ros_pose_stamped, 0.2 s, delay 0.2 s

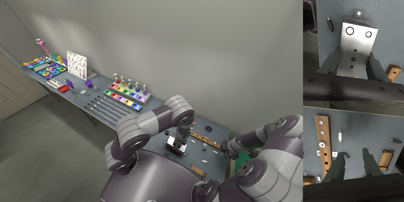R 356 -330 129, 0 1 -100, -99 -15 0, 42. L 309 -43 102, 0 0 -100, 99 -12 0, 58. Base. Camera 14 28 867, 60 26 -76, 39 -92 0
right_pose: {position: {x: 0.3563, y: -0.3303, z: 0.1289}, orientation: {x: -0.760, y: 0.650, z: 0.003, w: 0.003}}
right_gripper: {position: 0.0418}
left_pose: {position: {x: 0.3094, y: -0.0429, z: 0.1019}, orientation: {x: 0.749, y: 0.662, z: 0.000, w: 0.002}}
left_gripper: {position: 0.0580}
base: {forward: 0.0000, left: 0.0000, turn_left: 0.000}

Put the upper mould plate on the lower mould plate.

right_pose: {position: {x: 0.3560, y: -0.3304, z: 0.1289}, orientation: {x: -0.760, y: 0.650, z: 0.002, w: 0.003}}
left_pose: {position: {x: 0.3099, y: -0.0447, z: 0.1031}, orientation: {x: 0.750, y: 0.662, z: 0.000, w: 0.001}}
left_gripper: {position: 0.0475}
base: {forward: 0.0000, left: 0.0003, turn_left: 0.000}
